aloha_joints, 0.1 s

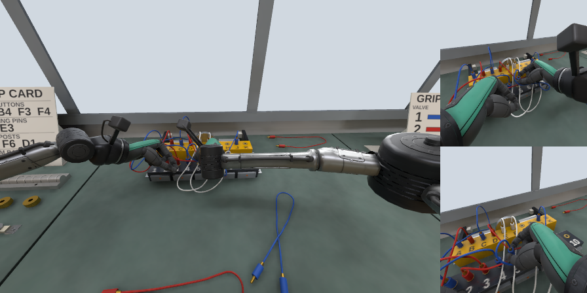R joints 100 23 -99 101 26 -72 145, 626 49 89, 46 53 -71, 80 -60 8, 4, tips 15 32 124, 17 57 126, 7 45 64, -10 42 57, -22 42 52. L joints 90 68 -81 115 87 -39 50, 536 116 112, -9 -62 -78, -99 15 0, 0, tips 15 -42 125, 16 -55 126, 6 -44 66, -10 -42 58, -22 -41 53. Torso joints 171. Base. Camera 190 -4 430, 82 -4 -58, -4 -100 1
[1.575, 1.189, -1.407, 2.009, 1.522, -0.672, 0.876, 0.00, 0.015, -0.042, 0.125, 0.016, -0.055, 0.126, 0.006, -0.044, 0.066, -0.010, -0.042, 0.058, -0.022, -0.041, 0.053, 1.751, 0.409, -1.729, 1.762, 0.460, -1.248, 2.525, 0.04, 0.015, 0.032, 0.124, 0.017, 0.057, 0.126, 0.007, 0.045, 0.064, -0.010, 0.042, 0.057, -0.022, 0.042, 0.052, 0.171, 0.000, 0.000, 0.000]

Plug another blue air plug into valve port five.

[1.658, 1.049, -1.333, 1.764, 1.745, -0.893, 0.522, 0.00, 0.015, -0.048, 0.122, 0.018, -0.048, 0.124, 0.006, -0.044, 0.069, -0.010, -0.041, 0.062, -0.021, -0.040, 0.056, 1.750, 0.410, -1.729, 1.761, 0.460, -1.246, 2.524, 0.00, 0.016, 0.041, 0.122, 0.018, 0.049, 0.123, 0.007, 0.045, 0.063, -0.010, 0.042, 0.057, -0.022, 0.042, 0.052, 0.171, 0.000, 0.000, 0.000]
